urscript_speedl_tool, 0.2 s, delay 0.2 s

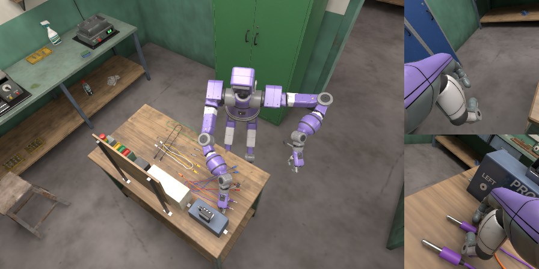R 31 1608 559, 11 99 -4, -35 0 -94, 12, tips 17 28 106, 17 66 107, 6 43 74, -10 40 66. L 460 1482 765, -23 97 -6, -25 0 97, 13, tips 17 -27 106, 17 -67 108, 6 -43 74, -10 -41 66. Base. Camera 2427, -6 81 58, 100 8 0

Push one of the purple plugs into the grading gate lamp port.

speedl(in_tool([-0.001, 0.000, 0.011, 0.00, 0.00, 0.00]), a=5) # right
rq_move(223) # right
set_thumb([0.000, 0.000, 0.000]) # right
set_index([0.000, 0.000, 0.000]) # right
set_middle([0.000, 0.000, 0.000]) # right
set_ring([0.000, 0.000, 0.000]) # right
speedl(in_tool([0.000, 0.000, 0.000, 0.00, 0.00, 0.00]), a=5) # left
rq_move(222) # left
set_thumb([0.000, 0.000, 0.000]) # left
set_index([0.000, 0.000, 0.000]) # left
set_middle([0.000, 0.000, 0.000]) # left
set_ring([0.000, 0.000, 0.000]) # left
set_base([0.000, 0.000, 0.00])
